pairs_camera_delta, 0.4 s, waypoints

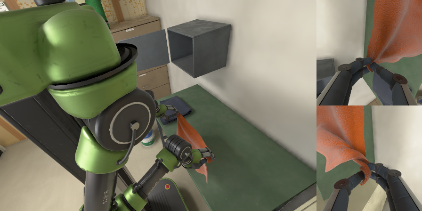R 238 237 662, 86 12 50, 36 -83 -42, 0, tips 0 -6 145, 12 4 146, -12 4 147. L 111 49 928, 86 12 50, -36 83 42, 0, tips 0 10 144, 12 -3 146, -12 -4 147. Base. Camera 935, -18 -76 -63

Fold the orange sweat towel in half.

R: position x=-2 y=+1 z=-1 rotation rx=+0.1 ry=+0.0 rz=+0.0 thumb thumb_x=+0 thumb_y=+26 thumb_z=-16 index index_x=+0 index_y=-19 index_z=-11 middle middle_x=+0 middle_y=-23 middle_z=-13 | L: position x=-2 y=+0 z=-1 rotation rx=+0.0 ry=+0.0 rz=-0.1 grip=+1 thumb thumb_x=+0 thumb_y=-25 thumb_z=-14 index index_x=+0 index_y=+19 index_z=-10 middle middle_x=+0 middle_y=+20 middle_z=-11 | base forward=+0 left=+0 turn_left=+0.0
